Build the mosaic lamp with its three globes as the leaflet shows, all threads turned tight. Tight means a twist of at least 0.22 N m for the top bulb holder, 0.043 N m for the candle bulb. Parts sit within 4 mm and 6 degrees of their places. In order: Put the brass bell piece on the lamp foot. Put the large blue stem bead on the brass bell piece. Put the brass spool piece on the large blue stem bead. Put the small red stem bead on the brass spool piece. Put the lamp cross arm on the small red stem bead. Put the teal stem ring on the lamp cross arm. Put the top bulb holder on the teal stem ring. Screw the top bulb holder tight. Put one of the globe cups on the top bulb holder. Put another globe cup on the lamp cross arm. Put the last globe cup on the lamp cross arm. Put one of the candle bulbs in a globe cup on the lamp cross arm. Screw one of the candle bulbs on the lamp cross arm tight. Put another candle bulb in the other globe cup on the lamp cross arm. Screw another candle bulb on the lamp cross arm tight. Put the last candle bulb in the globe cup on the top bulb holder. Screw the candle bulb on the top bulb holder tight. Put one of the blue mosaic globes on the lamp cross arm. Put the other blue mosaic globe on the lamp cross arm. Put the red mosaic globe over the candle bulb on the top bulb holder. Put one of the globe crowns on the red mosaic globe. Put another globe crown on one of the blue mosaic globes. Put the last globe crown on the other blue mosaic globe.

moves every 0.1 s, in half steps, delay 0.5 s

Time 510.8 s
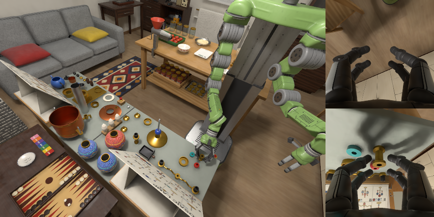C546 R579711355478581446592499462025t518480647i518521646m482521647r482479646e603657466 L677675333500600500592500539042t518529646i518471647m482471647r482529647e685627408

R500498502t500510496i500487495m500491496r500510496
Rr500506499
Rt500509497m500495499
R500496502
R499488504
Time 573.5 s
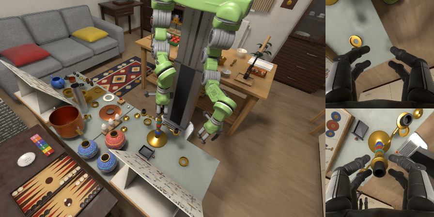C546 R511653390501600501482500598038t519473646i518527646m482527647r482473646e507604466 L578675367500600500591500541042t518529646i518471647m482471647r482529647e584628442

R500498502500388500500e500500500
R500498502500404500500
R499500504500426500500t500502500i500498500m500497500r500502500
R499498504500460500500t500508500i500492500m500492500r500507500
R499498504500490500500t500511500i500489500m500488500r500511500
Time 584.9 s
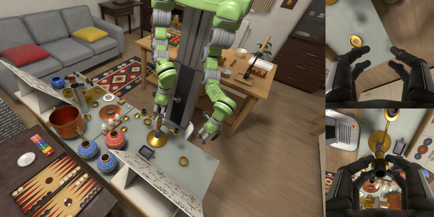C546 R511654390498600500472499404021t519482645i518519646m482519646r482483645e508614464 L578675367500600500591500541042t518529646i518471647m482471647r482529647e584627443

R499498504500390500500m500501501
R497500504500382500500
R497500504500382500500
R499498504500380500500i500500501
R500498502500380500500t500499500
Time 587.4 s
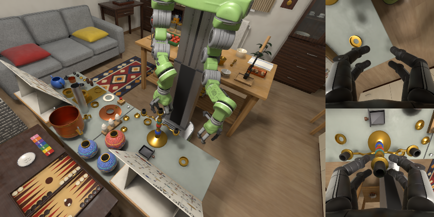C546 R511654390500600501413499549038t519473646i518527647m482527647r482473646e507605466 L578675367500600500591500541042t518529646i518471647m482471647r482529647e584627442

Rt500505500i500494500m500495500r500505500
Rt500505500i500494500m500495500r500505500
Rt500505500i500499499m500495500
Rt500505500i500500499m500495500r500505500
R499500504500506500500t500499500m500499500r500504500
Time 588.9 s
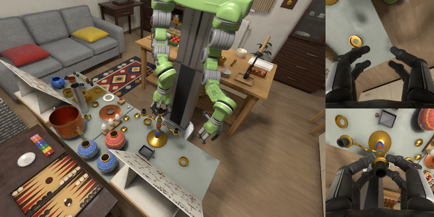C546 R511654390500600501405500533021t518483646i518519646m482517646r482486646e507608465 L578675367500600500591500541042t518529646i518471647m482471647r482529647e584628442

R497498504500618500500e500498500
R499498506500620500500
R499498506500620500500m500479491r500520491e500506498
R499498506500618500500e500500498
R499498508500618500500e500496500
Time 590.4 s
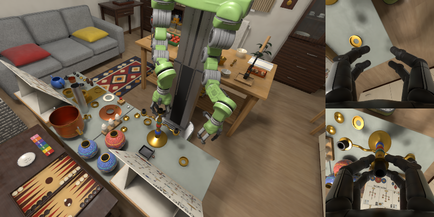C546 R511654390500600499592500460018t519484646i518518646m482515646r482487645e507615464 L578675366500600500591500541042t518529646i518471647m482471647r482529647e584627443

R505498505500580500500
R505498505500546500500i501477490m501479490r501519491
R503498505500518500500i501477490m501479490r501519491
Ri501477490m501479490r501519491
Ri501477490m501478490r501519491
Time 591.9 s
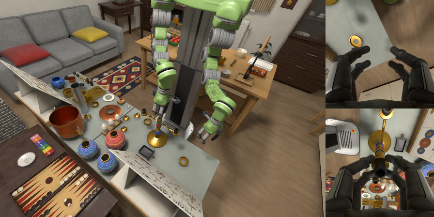C546 R511654390498600500458499409019t519484646i518518646m482515646r482487645e508616463 L578675367500600500591500541042t518529646i518471647m482471647r482529647e584627442

Rt499517493i502477490m502478490r502518492
R504498503500504498500i502477490m502478490r502518492
R503498505500518498500i502477490m502478490r502518492
R503498505498532500500i502477490m502478490r502518492
R504498503498526500500i502477490m502478490r502518492
R504498503500512500500i502477490m502478490r502518492
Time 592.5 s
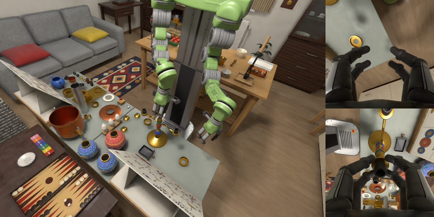C546 R511654390498600500458499409019t519484646i518518646m482515646r482487646e508615464 L578675367500600500591500541042t518529646i518471647m482471647r482529647e584627442

Ri502477490m502478490r502518492
Ri502477490m502478490r502518492
Rt499513495i502482493m502483493r502514494
Rt500504498i501494498m501494498r501505498
R503496505t500499500i500501500m500501500r500499500
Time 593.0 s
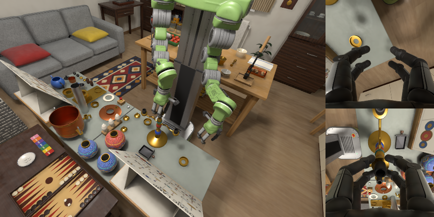C546 R511654390499600500445499417019t519484646i518518646m482515646r482488645e508616464 L578675367500600500591500541042t518529646i518471647m482471647r482529647e584627442

Rt500499500i500501500r500499500
R504494503
R502480502500498500500t500499500i500499500m500499500r500499500
R501464504500494500500t500496500i500503500m500502500r500496500
R493452507500486500500t500490500i500510500m500511499r500485500
R480454511502478502500t500485500i500515500m500516499r500481500
R465466515502470502500t500483500i500518500m500519500r500479501
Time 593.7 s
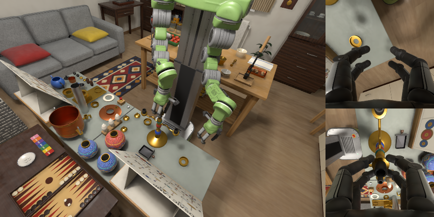C546 R511654390498600500444499417023t519482646i518521646m482518647r482486646e508616464 L578675367500600500591500541042t518529646i518471647m482471647r482529647e584627442

R454484523503462505500t500485500i500515500m500516500r500483500
R440510534503450507500i500508500
R433532544503434509500r500495500
R443550556500424510500m500502500
R460560563500416512500
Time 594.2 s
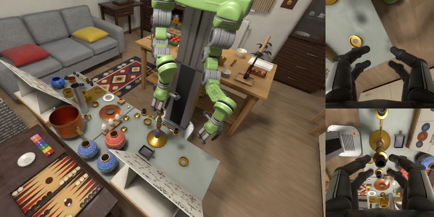C546 R509644391497600500453499411047t518469646i518532647m482530646r482471646e506607464 L578675367500600500591500541042t518529646i518471647m482471647r482529647e584627442

R481572570498410514500
R499580573498404514500
R508590570496400512500
R509600564494400511500
R504612557491404509500
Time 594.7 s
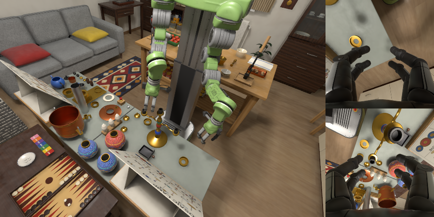C546 R495650400492600499499499400069t518457646i518543647m482542646r482457647e503611474 L578675367500600500591500541042t518529646i518471647m482471647r482529647e584627442

R499618548491414505500
R495614534493436503500
R493606519494458501500
R493584505496480501500
R496556497
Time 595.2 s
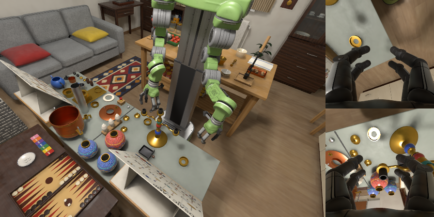C546 R494671417487598485576500435069t518457646i518543647m482543646r482457647e504627501 L578675367500600500591500541042t518529646i518471647m482471647r482529647e584627442

R499526496
R500510500e500522498 Le500498500
hold
hold
hold
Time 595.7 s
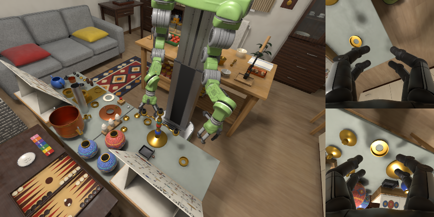C546 R493699424495597475598500482070t518457646i518543647m482543646r482457647e504638516 L578675367500600500591500541042t518529646i518471647m482471647r482529647e584627442

hold
hold
R500500502
R500502500
hold
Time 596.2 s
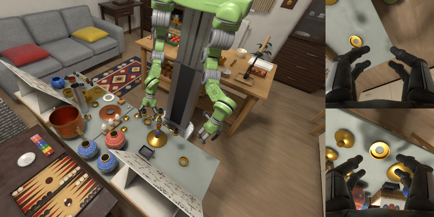C546 R493703423495597474598500481070t518457646i518543647m482543646r482457647e504642516 L578675367500600500591500541042t518529646i518471647m482471647r482529647e584627442

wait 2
R500514498
R499532494500500498500
R497544491
R498546490
R499538492
R499528496t500503500i500497500m500497500r500503500
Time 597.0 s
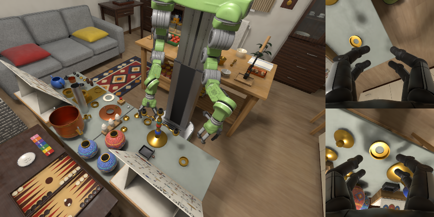C546 R493703422495597474598500481070t518457646i518543647m482543646r482457647e504642515 L578675367500600500591500541042t518529646i518471647m482471647r482529647e584627442

R498516498t500509500i500492500m500491500r500508500
R500508502t500512500i500488500m500488500r500512500
Rt500502500i500497500m500497500r500503500
Rt500504499i500492499m500493499r500507499
Rt500509498i500486497m500488497r500512497
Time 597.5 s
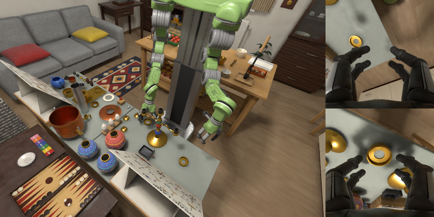C546 R492713420496597475598500481070t518457646i518543647m482543646r482457647e504645512 L578675367500600500591500541042t518529646i518471647m482471647r482529647e584627442

Rt500512498i500483497m500485497r500516497
Ri500484497r500511498
Rt500515497i500480496m500491498r500509498
R500498500
R502490500
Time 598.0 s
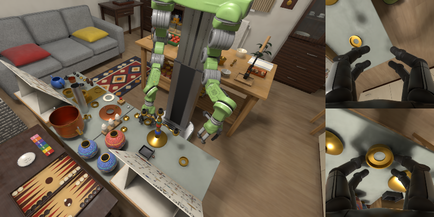C546 R492716419496597475598500481056t518464646i518536647m482534646r482466647e503645511 L578675367500600500591500541042t518529646i518471647m482471647r482529647e584627442

R504480503
R512472502t500513498i500481497m500501501r500499501
R522466501500498500500t500512498i500482497m500502501r500498501
R538448500500496500500t500511498i500483497m500503501r500497501
R553430500500496500500t500510498i500484497m500504501r500496501
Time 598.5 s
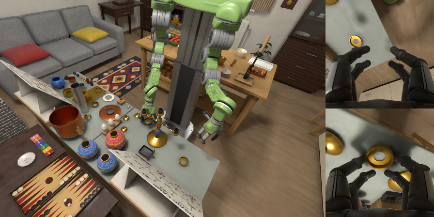C546 R492716419496597475598500481052t518466646i518535646m482516643r482484643e503645511 L578675367500600500591500541042t518529646i518471647m482471647r482529647e584627442

R561412499500494500500t500509498i500486497m500504501r500496501
R563400495500494500500
R558390492500492500500t500511498i500484497m500501500r500499500
R546384489500492500500t500513497i500481496m500496499r500504499
R531382484502492500500t500514497i500480495m500495498r500505498e506454460
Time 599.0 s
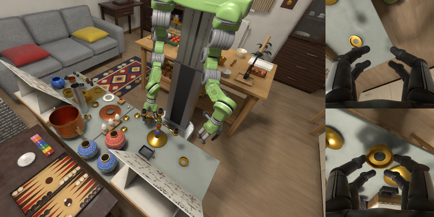C546 R497708419496597474598500483052t518466647i518535647m482517643r482483644e504643512 L578675367500600500591500541042t518529646i518471647m482471647r482529647e584627442

R515380478502494500500i500479496m500495499r500505499e507450455 Le500506498
R498378471i500480496m500498500r500502500e505458440
R485382465502498498500t500513498i500482497m500501501r500499501e502466430
R478388456t500511498i500483497m500503501r500497501e500462421
R475400450500498500500t500510498i500485497m500505501r500495501
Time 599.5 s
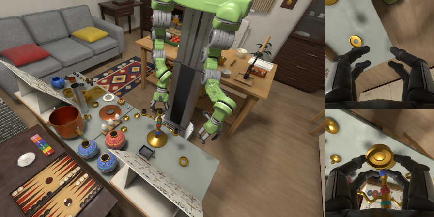C546 R512682417497596473599500488052t518466647i518535647m482520644r482480644e505637509 L578675367500600500591500541042t518529646i518471647m482471647r482529647e584627442

R480424442t500508499i500487498m500506502r500494502
R489444438i500488498r500495501
R500466431t500509498i500486497m500501500r500499500
R509482429t500511498i500484497m500498499r500503499e506468436 Le500502498
R513496441t500513497i500482496m500495498r500505498
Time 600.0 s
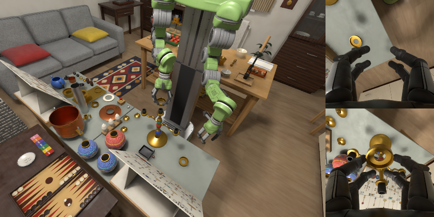C546 R511652409498597474600500492052t518466647i518535647m482517643r482483644e506626494 L578675367500600500591500541042t518529646i518471647m482471647r482529647e584627442

R512504463i500481496m500495498r500505498
R506504485m500497499r500503499
Ri500482496m500500501r500500501
R499498504t500511498i500484497m500502501r500498501
Rt500510498i500485497m500503501r500497501
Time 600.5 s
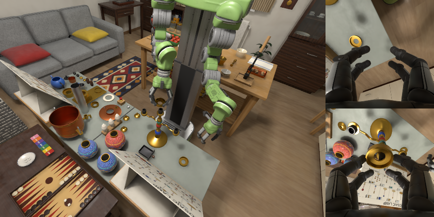C546 R510639390498597475600500492053t518466647i518535647m482521644r482479644e507613473 L578675367500600500591500541042t518529646i518471647m482471647r482529647e584628442

R500502502t500509499i500486498m500504501r500496501
R498510502498500500500i500487498
R498520502t500509498
R497524504498500500500t500510498i500485497m500499500r500501500
R499524504
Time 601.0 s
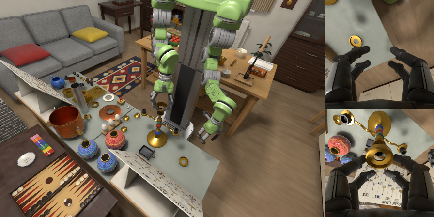C546 R511640386498597474600500492052t518466647i518535647m482518644r482482644e508613471 L578675367500600500591500541042t518529646i518471647m482471647r482529647e584628442

R499524504t500511498i500483497m500497499r500503499
R499522504m500498499r500502499
R499522504i500484497m500500499r500500499
R500520502t500510498i500486497m500502500r500498500
R500510502
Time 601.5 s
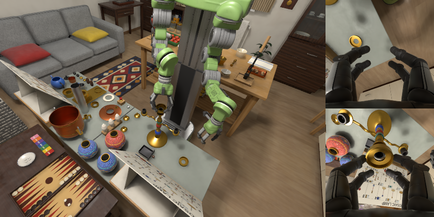C546 R511643386498596473600500492053t518466647i518535647m482521645r482479645e507616472 L578675367500600500591500541042t518529646i518471647m482471647r482529647e584628442

Ri500485497m500500501r500499501
Rt500513497i500482496m500497499r500503499
Rt500514497i500480496m500495499r500505499
Rt500510498i500485497m500497499r500503499
Rt500503500i500495500m500501501r500499501
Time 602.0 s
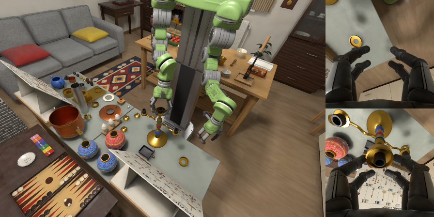C546 R511649386498596473600500492053t518466647i518535647m482520644r482480644e507620474 L578675367500600500591500541042t518529646i518471647m482471647r482529647e584628442

R499500504t500499500i500501500m500504501r500496501
Rt500498500i500501500m500505501r500495501
R499496504t500501500i500499500m500502500r500498500
R501482508t500501500i500499500m500502500r500498500
R498466514t500497500i500503500m500504500r500496500
R488460525t500491500i500509500m500515502r500485502
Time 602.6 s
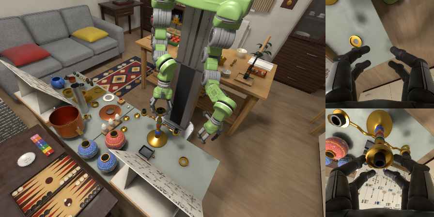C546 R511650386498596473600500492054t518466647i518535647m482518644r482482644e507620474 L578675367500600500591500541042t518529646i518471647m482471647r482529647e584628442

R475462535t500491500i500509500m500517502r500483502
R452474547t500497500i500504500
R433486559t500502500i500498500m500508501r500493501
R415504570502504500500
R402518574502506500500i500497500m500502500r500498500
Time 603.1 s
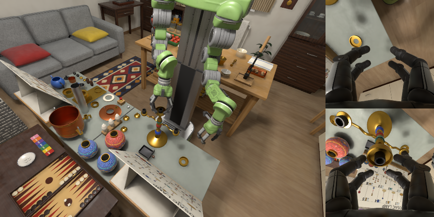C546 R510646388498596473600500492059t518463647i518538647m482523644r482476644e507619474 L578675367500600500591500541042t518529646i518471647m482471647r482529647e584628442

R396532571504516499500
R397544567506528499500
R399554564508536499500
R400560560508542499500
R401564554508548499500
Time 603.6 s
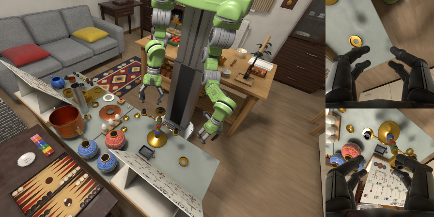C546 R495642401498596473600500491067t518459647i518542647m482540647r482460647e502619484 L578675367500600500591500541042t518529646i518471647m482471647r482529647e584628442

R401568552510552498500
R401570552511554496500
R401570550509556495500
R403572550507556495500
R403570550507556495500e470520498
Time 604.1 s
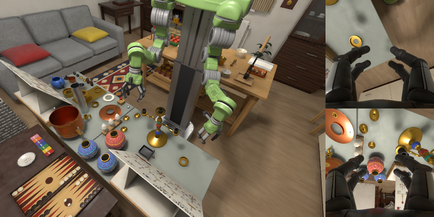C546 R468655417493597479593499463066t518459647i518541647m482540646r482460647e497626496 L578675367500600500591500541042t518529646i518471647m482471647r482529647e584628442

R401568552507558495500e464514495
R401564552505556495500e457516491 Le500500498
R401562552503554494500
R399560554503552492500
R399560556501548492500
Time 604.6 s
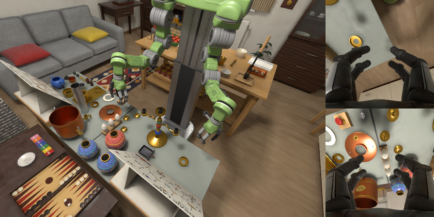C546 R442673430491599491565499424066t518459647i518541647m482540646r482460646e490634497 L578675367500600500591500541042t518529646i518471647m482471647r482529647e584628442

R399558556501544494500
R405554552501538496500
R416546548500530498500
R436534539500520500500
R456522526500512502500
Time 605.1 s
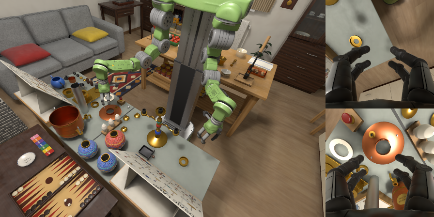C546 R416690444496600499521500402066t518459647i518541647m482540646r482460646e478637495 L578675367500600500591500541042t518529646i518471647m482471647r482529647e584628442

R478510513498506502500
hold
hold
hold
hold
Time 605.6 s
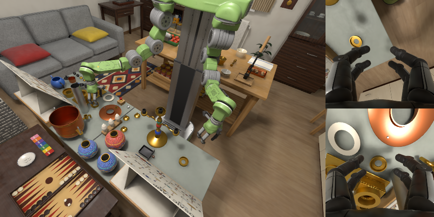C546 R394703456501600500493500400066t518459647i518541647m482540646r482460646e461636494 L578675367500600500591500541042t518529646i518471647m482471647r482529647e584628442

hold
R502516502
R502534502502500500500
R504546503
R502546500
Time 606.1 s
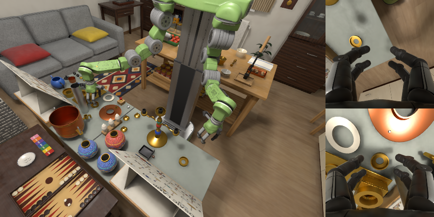C546 R393704456500600499492499400066t518459647i518541647m482540646r482460646e460636494 L578675367500600500591500541042t518529646i518471647m482471647r482529647e584628442

R504542503
R502530500t500503499i500497499m500497500r500503500
R502516502t500508499i500492499m500492500r500508500
R500506500t500501500i500498500m500498500r500502500
Rt500505499i500493499m500492499r500508499
Rt500509499i500487498m500486498r500514498
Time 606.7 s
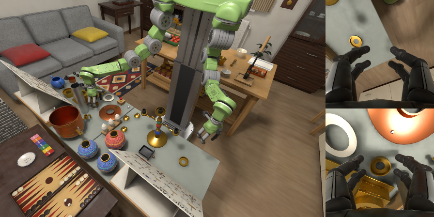C546 R393714456501600501492501400066t518459647i518541647m482540646r482460646e459638493 L578675367500600500591500541042t518529646i518471647m482471647r482529647e584628442

Rt500514497i500481496m500480496r500520496
R502498502t500510498
R504496503
R512484498t500500501i500499500m500483496r500517496
R524466489t500493503i500511504m500495500r500505500
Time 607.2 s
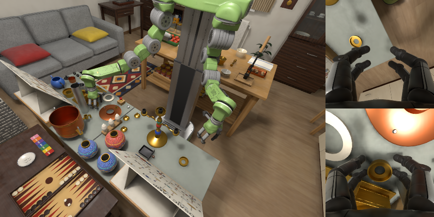C546 R393717456500600500492500400056t518464646i518536646m482536646r482464646e459638493 L578675367500600500591500541042t518529646i518471647m482471647r482529647e584628442

R546450477i500512504m500494500r500506500
R568440468m500493500r500507500
R583432460500490500500t500499500m500491500r500509500
R590426455500478500500m500490500
R592422451500466498500m500489499r500510499
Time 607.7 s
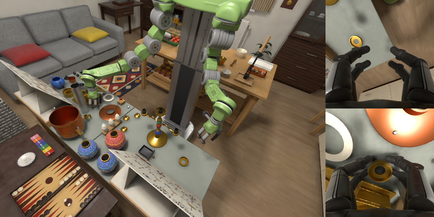C546 R394716456500600500492500400025t518477644i518518643m482534646r482466646e460638494 L578675367500600500591500541042t518529646i518471647m482471647r482529647e584628442

R590422451500456498500m500489498r500511498e538474492 Le500502498
R586422450502446498500m500488498r500513498
R585420448502440498500m500487497
R587420448500436498500m500486497r500514497
R587420448500434498500r500515497
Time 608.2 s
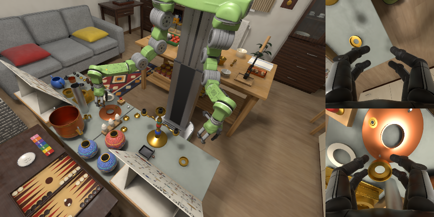C546 R414698446499600500502500400043t518470647i518530646m482535648r482465648e476640495 L578675367500600500591500541042t518529646i518471647m482471647r482529647e584628442

R589424447500432498500m500485496r500516496
R591428445500432498500m500484496r500517496
R599436448500432498500r500518496
R605448449502434498500m500482496r500518496
R612464452502438498500r500519495
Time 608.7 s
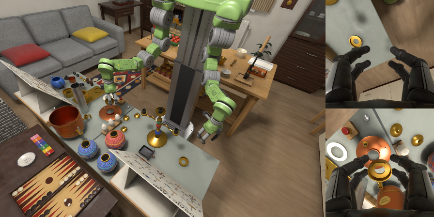C546 R434680434499600500545500411043t518471646i518530646m482534648r482465648e483633493 L578675367500600500591500541042t518529646i518471647m482471647r482529647e584628442

R614478456500444498500m500481495
R610494466498454498500m500480495r500520495
R599504474498464498500m500479495r500521495
R575508483500476498500
R550506487500486498500m500478494r500522494
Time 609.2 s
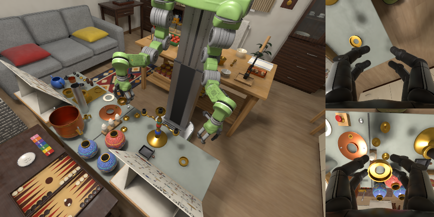C546 R459663420499600500588501452043t518471646i518530646m482534647r482466647e490623488 L578675367500600500591500541042t518529646i518471647m482471647r482529647e584628442

R525504496m500477494r500523494
R508502501498498498500m500476494
Rr500524493
Rm500475493r500525493
Rm500474493
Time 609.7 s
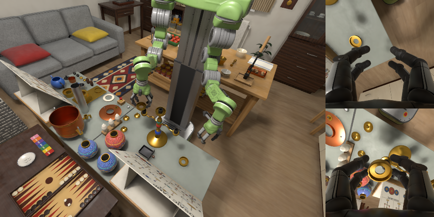C546 R485661412499600500599501489043t518471646i518530646m482534647r482466647e498621484 L578675367500600500591500541042t518529646i518471647m482471647r482529647e584628442

R500498502m500473493r500526493
R498504502r500527492
R498512502502500502500m500472492
R496520501m500471492r500528492
R498524502
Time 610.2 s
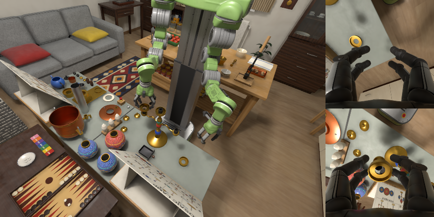C546 R488662411500600500600500491043t518471646i518530646m482534647r482466647e499622484 L578675367500600500591500541042t518529646i518471647m482471647r482529647e584628442

R499524504m500470491r500529491
R499522504m500469491r500530491
R500520502
R500518502m500468490r500531490
R500514502m500467490r500532490
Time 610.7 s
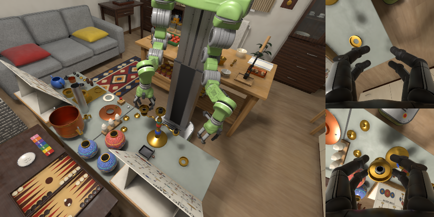C546 R488665410499600501600501491043t518471646i518530646m482534647r482467647e499623484 L578675367500600500591500541042t518529646i518471647m482471647r482529647e584628442

Rm500467489
Rm500466489r500533489
Rm500465489
Rm500465488r500534489
Rt500493500i500507500m500471490r500528491
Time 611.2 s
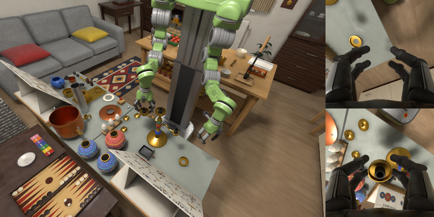C546 R488671410499600501600501491043t518471646i518530646m482534647r482467647e499627484 L578675367500600500591500541042t518529646i518471647m482471647r482529647e584628442

R499498504t500489500i500511500m500476492r500523493
R499496504m500477493r500522493
Rm500478493r500521493
R500488502m500480494r500520494 L496502499t500506500i500494500m500494500r500506500
R500474502m500481495r500519495 L488512496t500510500i500489500m500489500r500511500
R491460503m500482495r500518495 L473528488500512500500
R479452503500502500500m500484496r500517496 L457544479500530500500
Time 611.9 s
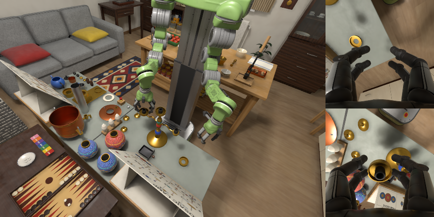C546 R488672410499600501600501491058t518462647i518537647m482533646r482466647e499627484 L578675367500600500591500541042t518529646i518471647m482471647r482529647e584628442

R459454506m500484496r500515496e493482493 L440560471500552500500e482510469
R438464511500504500500m500485497r500514497 L425572460498574500500
R416476524500504500500m500486497r500513498 L421576458498584500500
R397486537500506500500m500488498r500511498 L429570461498578502500
R391496552500508500500m500489498r500510499 L444560471498560502500
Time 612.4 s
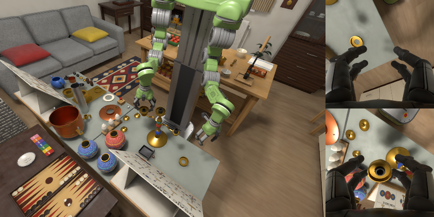C546 R487667411499600501600501492064t518460646i518540646m482534646r482466646e499625484 L575678365500600500592500538059t518538646i518463647m482463647r482537647e583629441

R393504565500508500500m500490498r500509499 L458544482496538501500
R400510576500508500500m500491499r500508499 L475526492496520501500
R406516587500510502500m500493499r500507499 L488510498
R413518592502510502500m500494499 L498502502
R420522599502510500500m500495500r500505500
